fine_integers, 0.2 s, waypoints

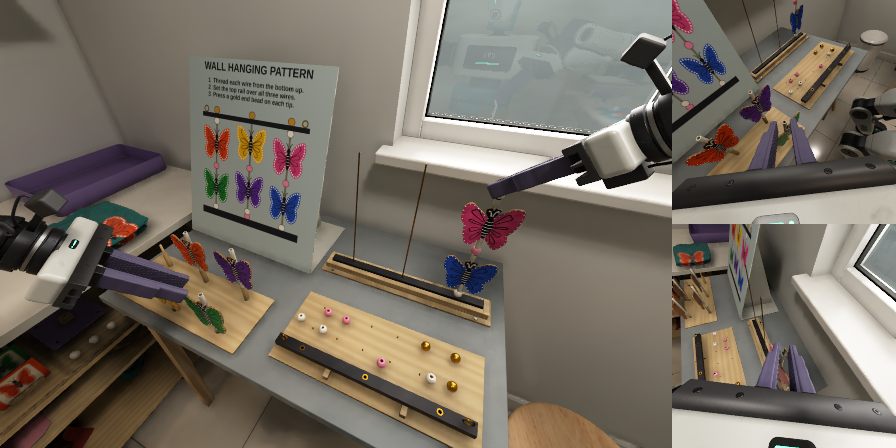R 606 -135 1024, 44 55 -71, 77 -63 0, 16. L 382 365 877, 40 -58 -71, -82 -58 0, 23. Base. Camera 154 23 1248, 77 21 -60, 26 -96 0
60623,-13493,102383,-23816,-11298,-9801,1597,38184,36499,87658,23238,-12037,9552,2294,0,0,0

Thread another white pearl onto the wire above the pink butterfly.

60613,-13476,102417,-23812,-11309,-9792,2797,38181,36502,87654,23239,-12036,9551,2294,-1,0,2
